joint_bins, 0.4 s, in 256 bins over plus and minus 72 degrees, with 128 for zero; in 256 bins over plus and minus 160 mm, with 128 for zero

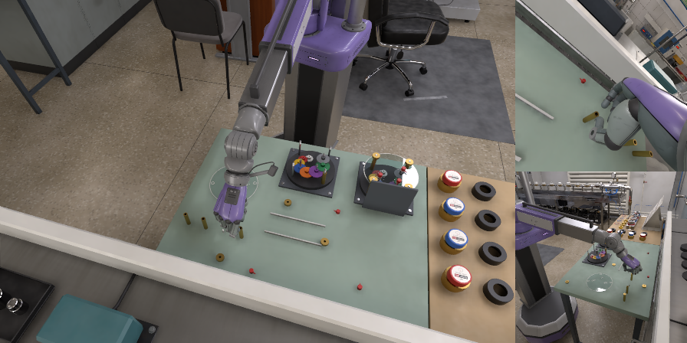R joints -15 82 196 1 -45 -1, 800 221 57, 0 0 -100, 96 27 0, 5, tips 17 30 104, 18 65 105, 6 36 86, -9 31 78, -18 32 70. Torso joints 706. Base. Camera 1145 536 852, -52 -37 -77, -54 84 -4

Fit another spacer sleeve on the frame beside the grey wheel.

128 126 130 128 130 128 14 128 128 128 128 128 128 128 128 128 128 128 128 128 128 128 128 128 128 128
